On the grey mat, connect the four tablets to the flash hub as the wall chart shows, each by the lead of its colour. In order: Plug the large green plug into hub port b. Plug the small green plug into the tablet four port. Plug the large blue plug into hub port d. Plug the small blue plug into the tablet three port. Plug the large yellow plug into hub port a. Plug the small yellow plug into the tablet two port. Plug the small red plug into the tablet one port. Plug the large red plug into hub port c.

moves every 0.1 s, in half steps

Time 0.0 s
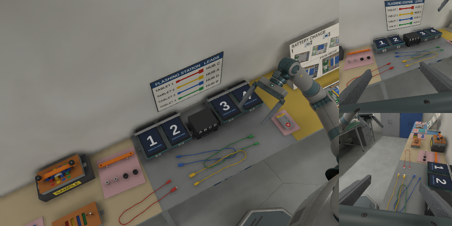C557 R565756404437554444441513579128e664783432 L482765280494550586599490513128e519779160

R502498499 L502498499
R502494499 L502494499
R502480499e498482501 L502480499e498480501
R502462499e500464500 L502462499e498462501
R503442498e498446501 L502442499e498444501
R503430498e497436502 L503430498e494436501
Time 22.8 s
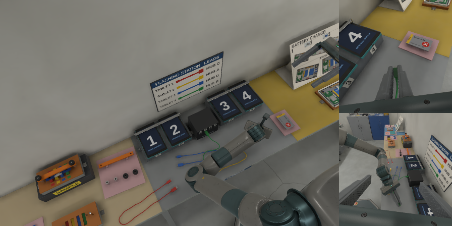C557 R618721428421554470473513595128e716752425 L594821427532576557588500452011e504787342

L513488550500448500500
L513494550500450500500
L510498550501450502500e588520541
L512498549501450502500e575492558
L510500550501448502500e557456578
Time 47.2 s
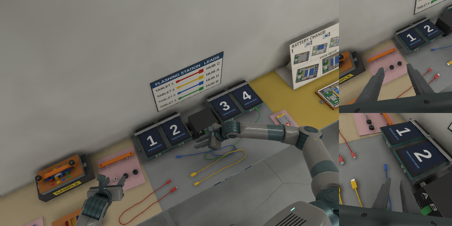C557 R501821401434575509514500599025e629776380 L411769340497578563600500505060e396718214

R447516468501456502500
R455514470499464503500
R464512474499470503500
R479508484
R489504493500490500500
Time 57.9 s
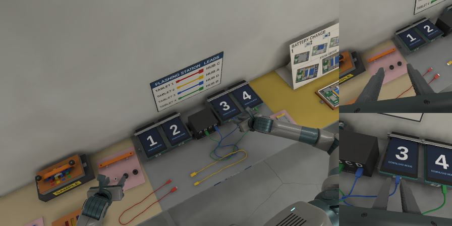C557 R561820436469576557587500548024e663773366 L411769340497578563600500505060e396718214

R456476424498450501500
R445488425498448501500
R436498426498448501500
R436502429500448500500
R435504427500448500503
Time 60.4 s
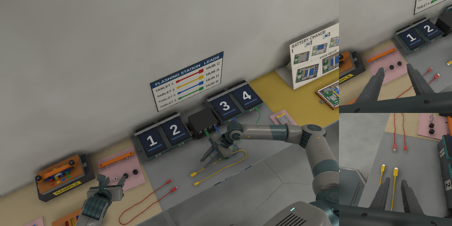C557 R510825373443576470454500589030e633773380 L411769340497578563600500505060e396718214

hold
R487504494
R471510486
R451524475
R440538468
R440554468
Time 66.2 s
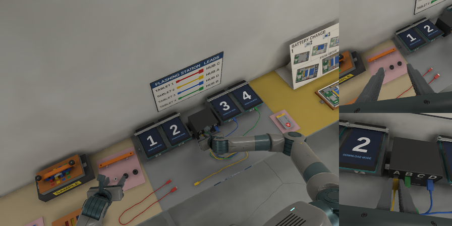C557 R512827416473577558591500542015e615783377 L411769340497578563600500505060e396718214

R496498514
R495498515
R494498517
R493498520
R491498521
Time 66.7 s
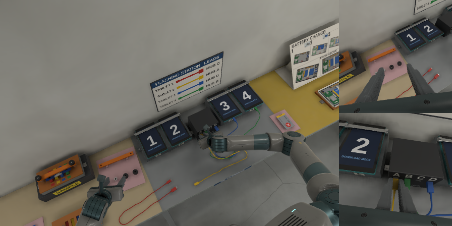C557 R511827418474577558591500541015e613782378 L411769339497578563600500505060e396718214

R493498520
R496498514
hold
hold
R500498504
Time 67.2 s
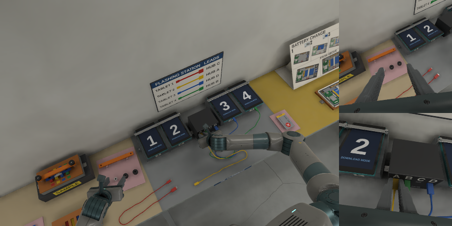C557 R511827418474578557591500541015e613782378 L411769339497578563600500505060e396718214

R503498498
R504498495
hold
hold
hold
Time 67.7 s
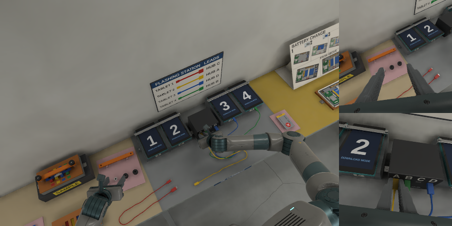C557 R511827418473576559591500541015e614782377 L411769340497578563600500505060e396718214

hold
hold
R502498496500500500510
R502498496500500500507
hold
R503498498
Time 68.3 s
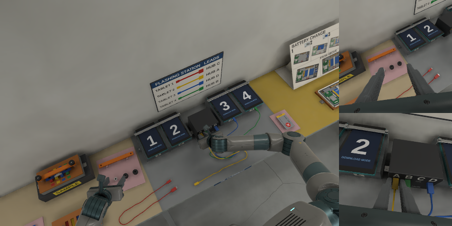C557 R511827418473576559591500541022e614783377 L411769340497578563600500505060e396718214

R507488492
R512470477500498500500
R516456463500488500500
R513452455500472500500
R512458454500460500500
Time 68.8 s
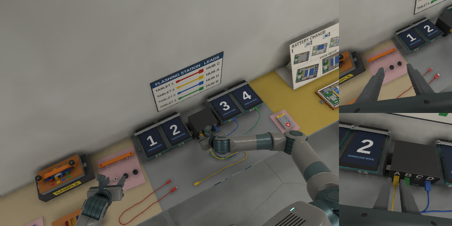C557 R512823414472576558590500544022e617781378 L411769340497578563600500505060e396718214

R508466449498452501500
R506474446498450501500
R502482443498448501500e560466512
R501488442500448500500e554466510
R500492440500448500500e549466509
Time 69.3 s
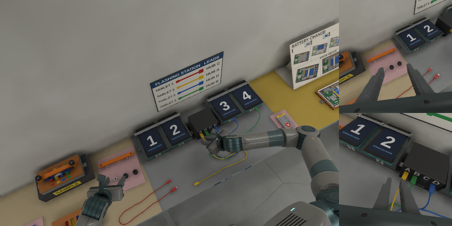C557 R513817404455577546571500570022e629775380 L411769340497578563600500505060e396718214

R499498438500448500500e545470506
R499502438498448501500
R498504437498448501503
R498504437498448501500
R500504436498448501500
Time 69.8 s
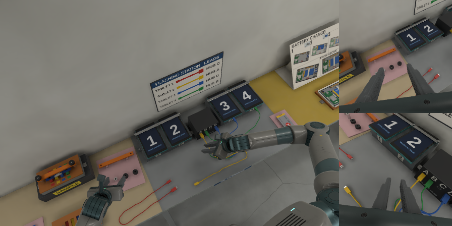C557 R512817391441577525539500592025e637769381 L411769340497578563600500505060e396718214

R501506437498448501500
R501508437498448501500e516466512
R502508439501448502500e510466513
R502510436500448500500e505466516
R503512438500448500500
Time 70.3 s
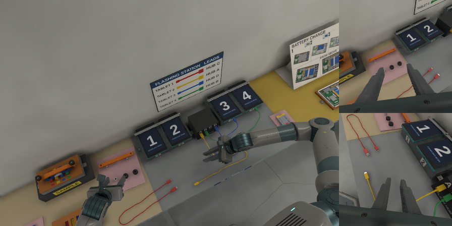C557 R512819379436576503504500600025e640763383 L411769340497578563600500505060e396718214

R503512438498448501503
R504514440498448501500
R504514440498450501500
R505514441500450500500
R505514444500456500500
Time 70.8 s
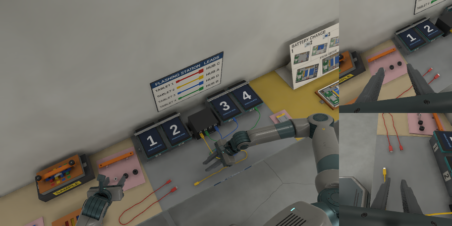C557 R512822368438576483473500596028e638759386 L411769340497578563600500505060e396718214

R505512453500462500500
R505510465500474500500
R504504479
hold
hold
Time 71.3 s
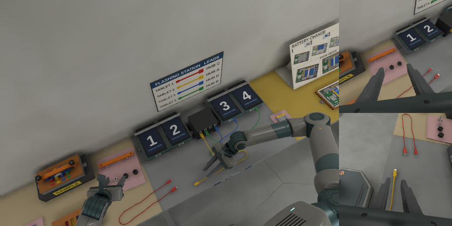C557 R513824361443576470454500589028e635759387 L411769340497578563600500505060e396718214

hold
hold
R488504491e481502504
R474512483e466508506
R453526471500498500500
R441538465
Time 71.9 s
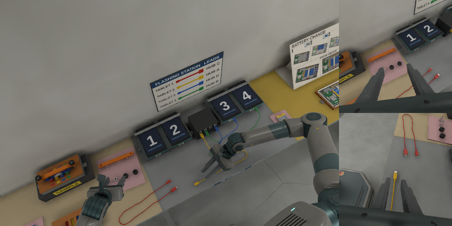C557 R509826359443576470453500588028e631760387 L411769340497578563600500505060e396718214

R440554468
R449566472
R464568477
R474562483
R484546488
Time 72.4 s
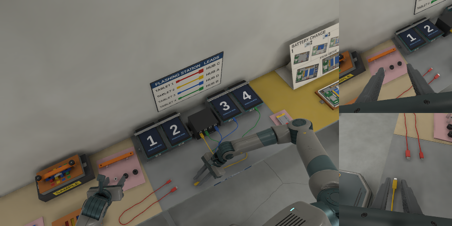C557 R499838353443576469453500588028e620769385 L411769340497578563600500505060e396718214

R490532494
R495516496
hold
hold
hold
hold
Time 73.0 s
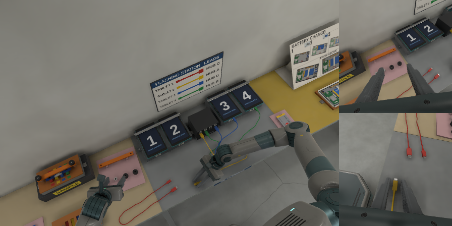C557 R498842353443576470453500588028e618772384 L411769340497578563600500505060e396718214

R502498499500500500472
hold
hold
hold
R502486503500502500500
R499466510500506500500
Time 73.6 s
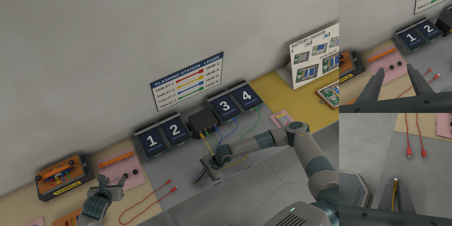C557 R498842353443577470453500588011e618772384 L411769340497578563600500505060e396718214

R495446519500516500500
R493440525500530500500
R491440528501542502500
R490444531501550502500
R489446537501552502500e507516489
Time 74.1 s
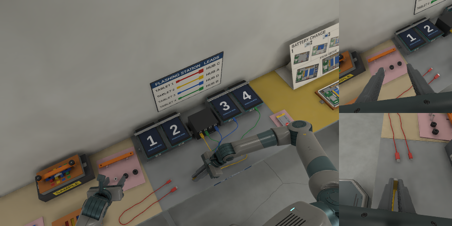C557 R496832357438577481471500596011e621771384 L411769340497578563600500505060e396718214

R489450541500552500500e501518490
R489454545500552500500e491520489
R487458549500554500500e486526487
R487464554501554502500e478528485
R486470556501554502500
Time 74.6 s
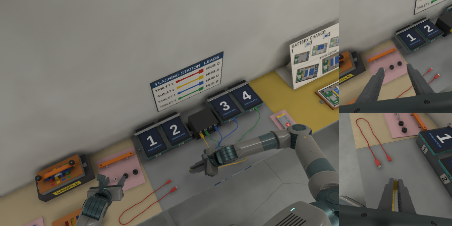C557 R494824365436577502503500600011e620775382 L411769340497578563600500505060e396718214

R487476561501554502500
R487484561500554500500
R486488564500554500500
R488494563502552499500
R488498563503552501500
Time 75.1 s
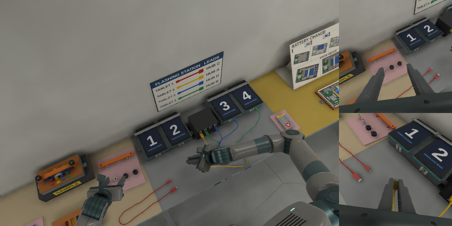C557 R490820379442577526542501591011e612781378 L411769340497578563600500505060e396718214

R489500562503552501500
R489500562501554502500e437520483
R489504562500554500500
R490506559500554500500
R490510559502554499500e428502491
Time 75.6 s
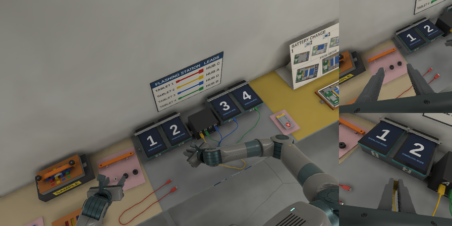C557 R488821390453577544569501573011e600785375 L411769340497578563600500505060e396718214

R492516553502552499500e431482505
R493522548502548499500e433464516
R493524541500540500500e443456521
R490524536500526500500e457456522
R494516529500514500500e472462519
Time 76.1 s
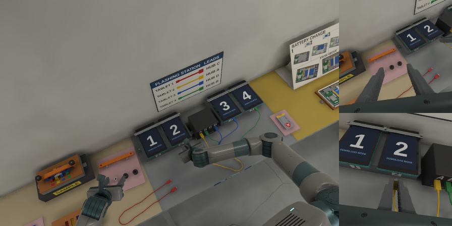C557 R485825400470577557589500546011e588780377 L411769340497578563600500505060e396718214

R497508518500506500500e485476513
Re492488507
hold
R502498499
hold
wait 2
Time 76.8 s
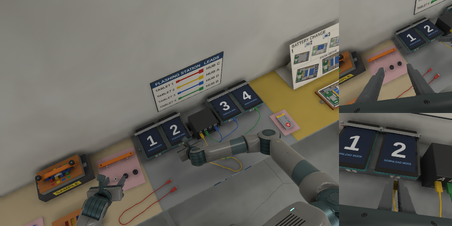C557 R484827403473577558590500543011e587777379 L411769340497578563600500505060e396718214

R499498503e496490505
R499498505e491482508
R496498509498502501500e489474513
R495498512e489474513
R496498514
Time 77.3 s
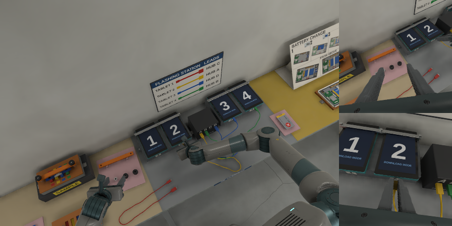C557 R483827405473577558591500542011e586774380 L411769340497578563600500505060e396718214

R496498514
R496498514
R496498516
R493500520
R492500523503500501500
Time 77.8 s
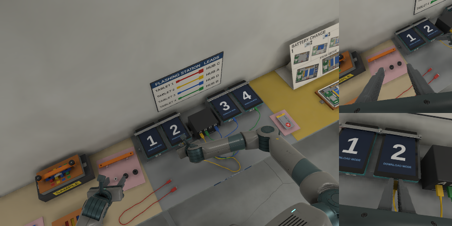C557 R483827406474578557591500542011e585772381 L412768339497578563600500505060e396718214

R493500520
hold
hold
hold
R500498504
R505498497
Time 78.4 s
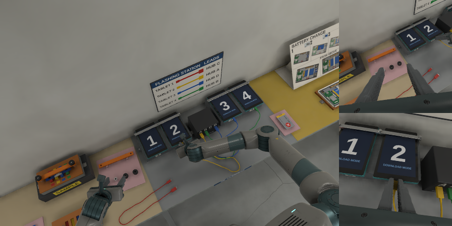C557 R482827407474578557591500542011e584772381 L411769339497578563600500505060e396718214

R504498495
hold
R504498495
hold
hold
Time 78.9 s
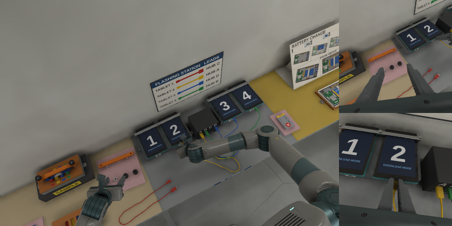C557 R482827407473577558591500542011e585772381 L411769340497578563600500505060e396718214

hold
R504498495500500500513
hold
hold
hold
R507488492 L508506502500504500496
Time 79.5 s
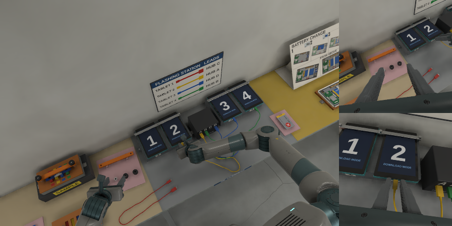C557 R483827406473577558591500542024e585772381 L411769339497578563600500505060e396718214

R512470477 L518522503500512500500
R527442463500498500500 L532542507498522501490
R546418452500494500500 L545562511498534501500
R574406460500492500505 L556574514497540502484
R599410480500488500500e591456538 L562584515497546502500
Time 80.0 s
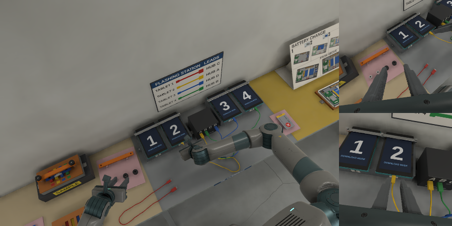C557 R489816400472577557590500544029e590770384 L417777341507578562599500489044e395719217

R618420504500488500504e617450539 L564586514498546504494
R628432521499486498500 L564586514499548503500
R633438530497486499503 L564586514498548501494
R633438534497486499500 L563588512498548501500
R633438534499484498504 L563586512497548502495
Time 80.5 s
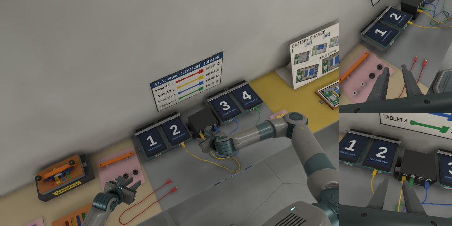C557 R512802403466577554585500552036e616760390 L429795345525580555591501458032e394724226

R633440534499484498500e659436496 L563586512497548502500e496526574
R633440534500484500504e659430484 L563586512497546502500
R634440536500486500500e662428473 L564584511498546501500
R633440534500486500503e660428461 L564582511498546501500
R633440534500486500500e655430448 L560580512498546501500
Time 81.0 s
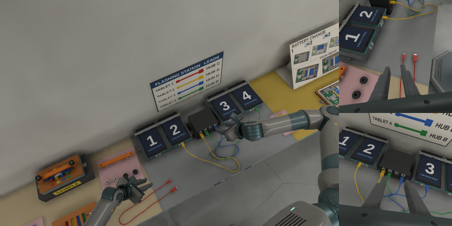C557 R538791410461577550579500561047e648747387 L441812347540581543572500431027e394730240

R633440534500486500504e649426437 L553574508497540502500
R632440532498486501500 L542562506499532503500
R632440532498486501504 L530544504499522503500
R632438532500484500500
R630440533500484500503
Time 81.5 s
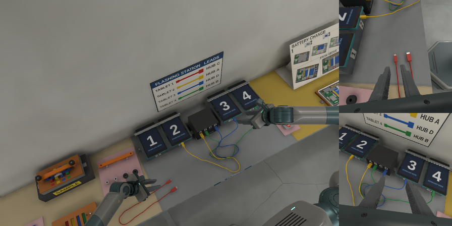C557 R561781417457577546574500568055e677733372 L449824349547582533557500418027e395736251

R625440532500486500500
R614448529500488500500
R592456523500490500500
R565470516
R537480509
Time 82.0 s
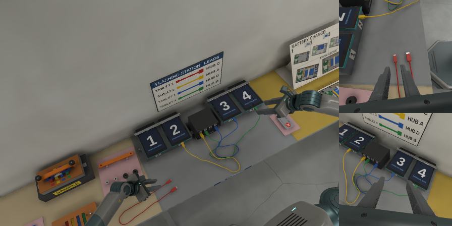C557 R585770423453577542567500574058e693724357 L449825349547582532556500417027e395736252

hold
hold
hold
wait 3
R498500497 L498498497
hold
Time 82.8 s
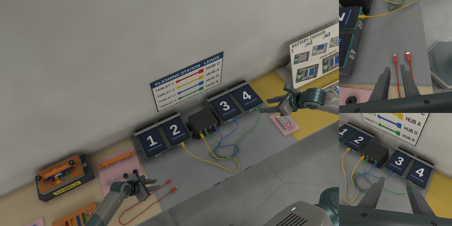C557 R587769424453577542567500575058e694723355 L449825349547582532556500417027e395736252

hold
hold
R501498497
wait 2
L514504508
L529510518
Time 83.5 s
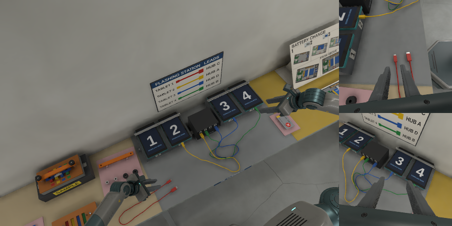C557 R587769423453577542567500575058e694723356 L449825349547582532556500417027e395736252

L550522531
L561534538
L563552537
L553566532
L537568520
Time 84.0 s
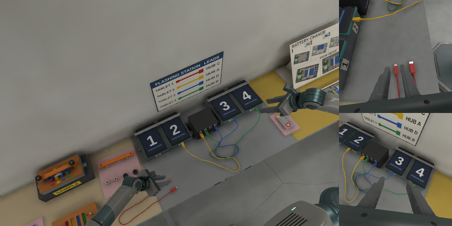C557 R587769424453578542567500575058e694723356 L460834357547582532555500417027e398742263

L524564514e519534540
L514548508
L509534504
hold
hold
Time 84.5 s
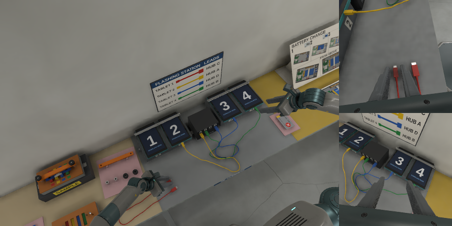C557 R587769424453577542567500575058e694723356 L463842358547582532556500417027e401747268

hold
hold
L501500497500500500473
hold
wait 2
L500496500
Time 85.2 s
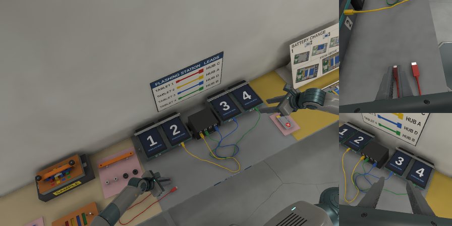C557 R587769424453577542567500575058e694723355 L463843358547582532556500417011e401747268

L500478504500498500500
L497458511500492500500
L496444516500480500500
L494446517500466500500
L494450517502456499500
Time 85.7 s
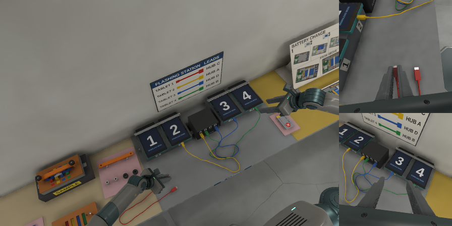C557 R587769424453577542567500575058e694723355 L462835361543582537565500424011e399743267

L492454518502450499500
L493454520502450499500
L491454521501448497500
L491456524501448497500
L489458525500448500500
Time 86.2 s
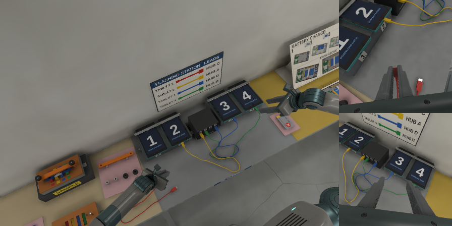C557 R587769424453577542567500575058e694723356 L460826365529582550587500450011e398742264

L488462528500448500500e507516512
L487464530500448500500
L486470536500448500500
L487478538502448499500
L485486541501448502500
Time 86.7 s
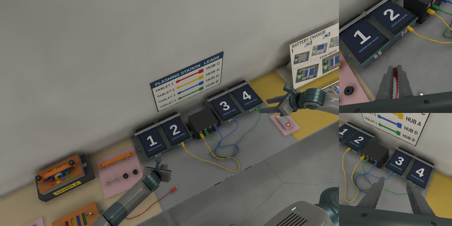C557 R587769424453577542567500575058e694723356 L458821372510582556599499483011e400746268

L485496541501448502500
L483502542501448502500e530532559
L482506541500448500500
L481512539500448500500
L481516534500450500500
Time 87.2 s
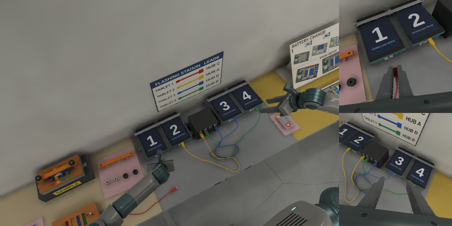C557 R587769424453577542567500575058e694723356 L455822381490582556598499519011e406752278

L480520530501452502500
L482522524501458502500
L483522523501468502500
L483518523
L489514518500490500500
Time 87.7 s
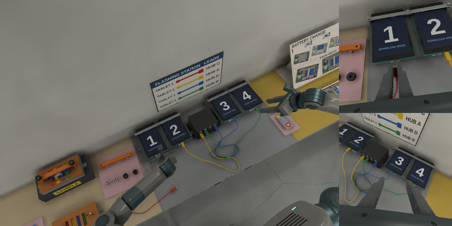C557 R587769424453577542567500575058e694723355 L451826386476582552591500541011e412758287

hold
hold
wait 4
L497498499
L495498503499500498500
L494496506
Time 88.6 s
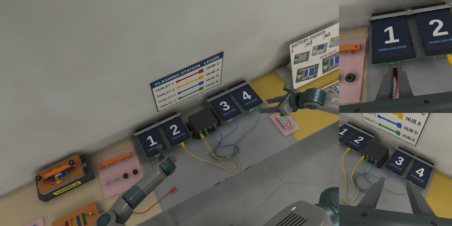C557 R587769424453577542567500575058e694723355 L451827388476582551591500542011e413759288

L493496508497498499500
L494498510
L493498511
L491498512500500500500
L492498514
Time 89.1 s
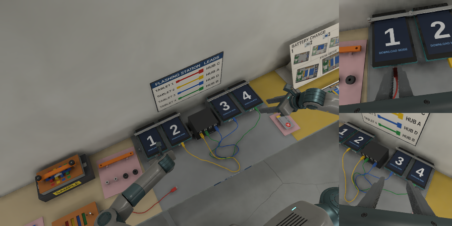C557 R587769423453577542567500575058e694723355 L449827390476583550590500543011e414759289

L490498515e503492510
L489498518
L489498518
L489498518
hold
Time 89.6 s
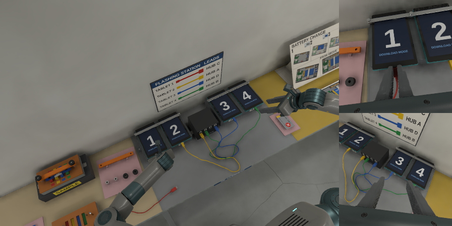C557 R587769423453577542567500575058e694723356 L449827391477584549590500543011e414757291

hold
hold
hold
L497498502
L501498495
L500498493
